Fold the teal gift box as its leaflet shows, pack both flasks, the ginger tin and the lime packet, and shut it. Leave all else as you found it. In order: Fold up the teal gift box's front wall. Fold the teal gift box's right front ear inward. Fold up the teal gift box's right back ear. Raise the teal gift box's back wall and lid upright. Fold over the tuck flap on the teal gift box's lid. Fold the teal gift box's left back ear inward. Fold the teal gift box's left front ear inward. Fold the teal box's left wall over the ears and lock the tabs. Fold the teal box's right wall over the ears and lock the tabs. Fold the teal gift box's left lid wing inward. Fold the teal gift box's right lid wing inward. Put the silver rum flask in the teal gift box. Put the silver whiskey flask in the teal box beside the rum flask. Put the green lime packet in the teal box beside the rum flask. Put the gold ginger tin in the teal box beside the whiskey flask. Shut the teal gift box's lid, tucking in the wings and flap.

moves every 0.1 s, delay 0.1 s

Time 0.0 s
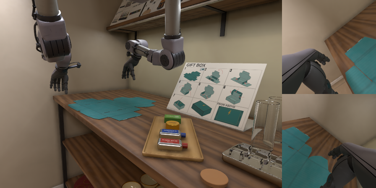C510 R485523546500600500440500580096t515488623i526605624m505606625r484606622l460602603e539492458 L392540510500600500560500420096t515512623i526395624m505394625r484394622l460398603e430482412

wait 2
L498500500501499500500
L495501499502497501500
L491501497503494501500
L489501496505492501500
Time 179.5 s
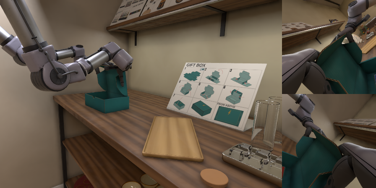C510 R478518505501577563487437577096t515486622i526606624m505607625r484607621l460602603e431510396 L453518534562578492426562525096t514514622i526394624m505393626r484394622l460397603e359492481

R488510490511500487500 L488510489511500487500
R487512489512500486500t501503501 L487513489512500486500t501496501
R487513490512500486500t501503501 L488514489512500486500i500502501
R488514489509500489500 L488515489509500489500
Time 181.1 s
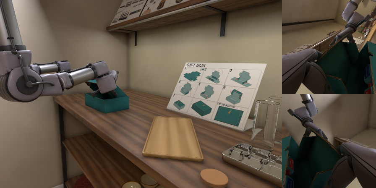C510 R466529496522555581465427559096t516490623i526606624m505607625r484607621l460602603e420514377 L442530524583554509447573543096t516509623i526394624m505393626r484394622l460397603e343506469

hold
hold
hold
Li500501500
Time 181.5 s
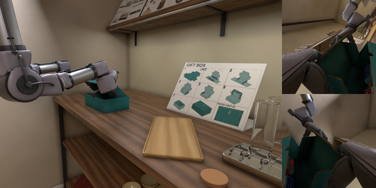C510 R466529496522555581465427559096t516491623i526606624m505607625r484607621l460602603e420514377 L442529524583554509447573543096t516509623i526394624m505393626r484394622l460397603e343506469

hold
hold
Li500497499
Rt500501500
Li500496499
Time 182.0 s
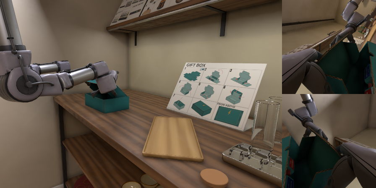C510 R466530496522555581465427559096t516491623i526606624m505607625r484607621l460602603e420514377 L442529524583554509447573543096t516510623i526397625m505393626r484394622l460397603e343506469

Rt500501501 Li500497499
Lt500498500i500498499
R500500500499499501500 L499498501
R500501501494495503500t500502500 L495492506
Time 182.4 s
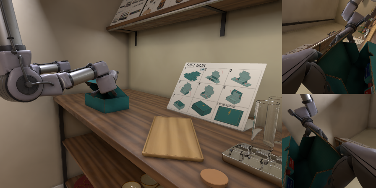C510 R466529496521555581465427559096t516491623i526606624m505607625r484607621l460602603e420514377 L442529524583554509447573543096t516509623i526394624m505393626r484394622l460397603e343506469

R500502502489492505500 L488484509499501501500
R500503503487491506500t500501500i500499500 L480476503496503502500i500498499
R500504503487491507500 L475472493492505503500t499503501
R500504502488491507500 L474473487490506503500t499504500
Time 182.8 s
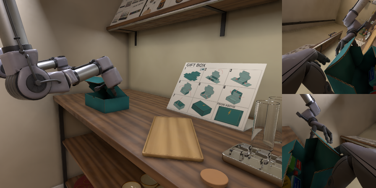C510 R466531496508568573464434566096t515491623i526605624m505607625r484607621l460602603e424513380 L436522525582557505447574541096t516508623i526397625m505393626r484394622l460397603e339507470

R500504502488491507500 L476475483489507503500
R500504502487490506500t501501500 L478478478489507504500
R499505502487490507500 L484484473490506504500t500501500
R499505502487491507500 L499494471490506503500
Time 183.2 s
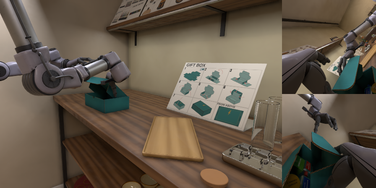C510 R465533496491580559460443571096t515491623i526606624m505607625r484607621l460602603e431511388 L426511516578561488446577534096t515512623i526398626m505393626r484394622l460397603e331509468

R498507501488492505500 L514502470489507503500
R496511499492495502500i500496501 L524508473489507503500
R494514497495498500500i499495501 L525512479491506503500
R494514497i499493502 L517517491495503502500
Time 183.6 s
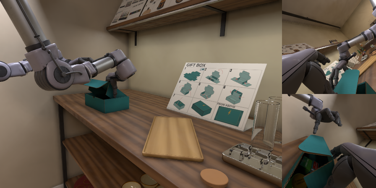C510 R464535496481587546457450575096t515494623i526607624m505607625r484607621l460602603e435509395 L432513504574561472445579527096t515512623i526398626m505393626r484394622l460397603e337510461

Rt503497500i499490503 L509519503
Ri499488504 L507517507
R495512498501500501500i499488503 L509514508
R495512499500500501500t505496500i499491502 L510511509
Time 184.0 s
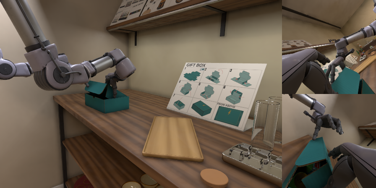C510 R464536496482588544456453576094t513495623i525601626m505607625r484607621l460602603e434509396 L437520504572561469444579526096t517513623i526398626m505393626r484394622l460397603e342508463

R495513499498500500500 L510510509
R495514500495501498500t506496500 L505510505t497499500
R494516501493501497500i499494501 L500510501t495499500
R494516502492501497500t507496499 L496511498
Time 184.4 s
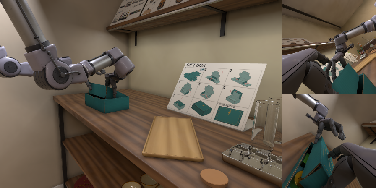C510 R464536496486591538454460580091t513496624i525597626m505607625r484607621l460602603e433509398 L441525507572562469444579526096t519514623i526398626m505393626r484394622l460397603e345506467

R494517502491501496500t507496499i499494501 L495511496t493497501
R494518501491501496500t507496499 L493511495
R494518501490501496500t507496500 L489506495t494497501
R494516501490501496500t507497500 L480494498
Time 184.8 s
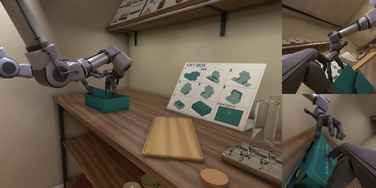C510 R464538498493597525453475584092t515495623i525597626m505607625r484607621l460602603e429508406 L439529505572561469444579525096t516513623i526398626m505393626r484394622l460397603e344507466

R495515501490501495500t507497500 L471485501
R495514501490501495500i499493502 L466484504
R496512501491501495500 L465486505t502501500
R498509502493502496500t503503501i499495501 L465487507t503501500
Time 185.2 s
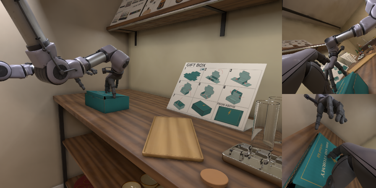C510 R463541498499599511452490587096t518489622i525596627m505607625r484607621l460602603e425506413 L427523507573562469444579526096t511511623i526398626m505393626r484394622l460397603e335510465

R498507501495502497500i500498500 L466488507t503501500
R498506500496501497500t502503501i500501499 L466488507
R498504500t501503500i500502499 L467489507
R499498500499501499500t501503500 L467489507
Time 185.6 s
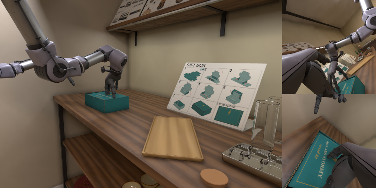C510 R463542499504600504452498588096t518489623i525595627m505607625r484607621l460602603e423504417 L412518510573562469444579526096t515512623i526398626m505393626r484394622l460397603e320510468

R500489497500501500500t500503501i500502500 L470489506
R502473492504502502500t498499501i500504499 L484494503
R506465482506504504500t497497500i501507498 L496499501
R509470468507505505500t497497500i501507498
